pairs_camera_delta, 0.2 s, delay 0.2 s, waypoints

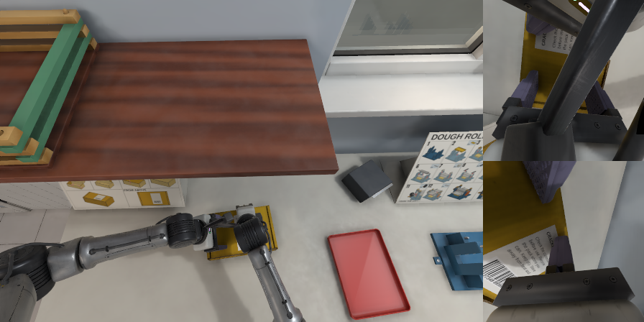R 10 180 763, -9 -9 99, -14 -99 -10, 0. L -74 236 732, 49 30 82, 15 89 -42, 80. Base. Head 0 63. Camera 847, 0 -45 -89

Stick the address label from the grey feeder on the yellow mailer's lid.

R: position x=+5 y=+16 z=-2 rotation rx=-0.1 ry=-0.2 rz=+0.1 grip=+1 | L: position x=+0 y=+5 z=+7 rotation rx=-0.1 ry=-0.2 rz=+0.0 grip=+1 | base forward=+0 left=+0 turn_left=+0.0 | head pan=-0.5 tilt=+0.0
